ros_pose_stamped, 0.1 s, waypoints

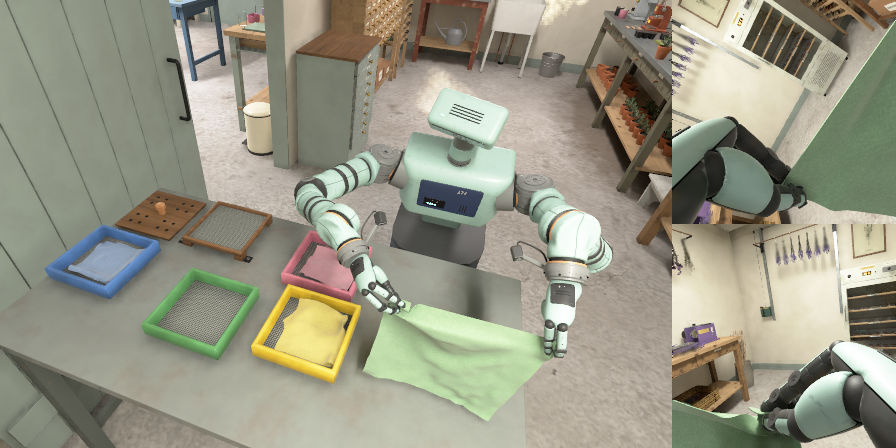R 742 -59 296, 13 86 -50, 97 0 25, 0, tips 11 33 105, 19 39 104, 3 39 106. L 742 201 297, 24 21 -95, -97 10 -22, 0, tips 11 -32 105, 16 -41 105, 2 -42 106. Base. Camera 1224 -42 858, -74 -22 -63, -32 95 4
right_pose: {position: {x: 0.7418, y: -0.0586, z: 0.2957}, orientation: {x: -0.567, y: -0.653, z: -0.423, w: 0.270}}
right_gripper: {position: 0.0000}
right_thumb: {thumb_x: 0.0110, thumb_y: 0.0331, thumb_z: 0.1048}
right_index: {index_x: 0.0189, index_y: 0.0387, index_z: 0.1044}
right_middle: {middle_x: 0.0027, middle_y: 0.0391, middle_z: 0.1058}
left_pose: {position: {x: 0.7421, y: 0.2012, z: 0.2968}, orientation: {x: -0.669, y: 0.726, z: -0.002, w: 0.160}}
left_gripper: {position: 0.0000}
left_thumb: {thumb_x: 0.0114, thumb_y: -0.0323, thumb_z: 0.1053}
left_index: {index_x: 0.0156, index_y: -0.0413, index_z: 0.1050}
left_middle: {middle_x: 0.0025, middle_y: -0.0417, middle_z: 0.1055}
base: {forward: 0.0000, left: 0.0000, turn_left: 0.000}

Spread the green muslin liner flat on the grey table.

right_pose: {position: {x: 0.7537, y: -0.0589, z: 0.2898}, orientation: {x: -0.566, y: -0.653, z: -0.426, w: 0.266}}
right_gripper: {position: 0.0004}
right_thumb: {thumb_x: 0.0139, thumb_y: 0.0488, thumb_z: 0.0991}
right_index: {index_x: 0.0167, index_y: 0.0318, index_z: 0.1010}
right_middle: {middle_x: 0.0042, middle_y: 0.0335, middle_z: 0.1030}
left_pose: {position: {x: 0.7537, y: 0.2004, z: 0.2903}, orientation: {x: -0.667, y: 0.727, z: -0.007, w: 0.164}}
left_thumb: {thumb_x: 0.0140, thumb_y: -0.0504, thumb_z: 0.0987}
left_index: {index_x: 0.0163, index_y: -0.0297, index_z: 0.1007}
left_middle: {middle_x: 0.0035, middle_y: -0.0363, middle_z: 0.1026}
base: {forward: 0.0001, left: 0.0009, turn_left: 0.000}
